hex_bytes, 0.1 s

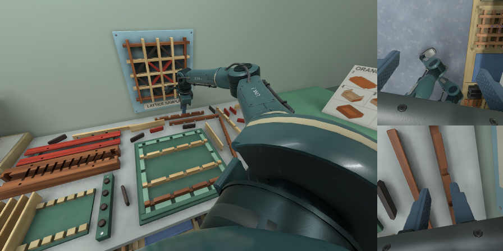R -31 419 687, -8 97 21, -27 -22 94, 28. L -463 346 -203, 0 100 0, -11 0 99, 110. Base. Head -50 38. Camera 492, 0 62 79, 100 0 0

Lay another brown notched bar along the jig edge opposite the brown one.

7FE80B842800800800BDF800800800800800800000800800800800800
